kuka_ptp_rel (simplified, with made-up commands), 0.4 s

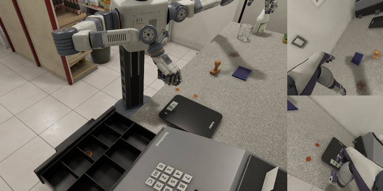R joints 101 41 -88 109 -104 68 -137, 553 -83 91, 1 -1 -100, 87 49 0, 17, tips 17 25 106, 17 69 108, 6 43 74, -10 40 66, -21 39 60. L joints 3 98 45 99 99 -100 15, 398 483 294, 0 0 -100, -100 0 0, 96, tips 15 12 123, 21 -106 124, 4 -106 125, -13 -107 122, -28 -104 102. Torso joints 603. Base. Camera 1129 -456 626, -68 31 -67, 39 92 2

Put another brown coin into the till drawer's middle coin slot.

R: PTP_REL {A1 -3.77, A2 -7.08, A3 -2.61, A4 3.71, A5 -8.91, A6 -0.29, A7 11.76}
R: GRIP(16.9)
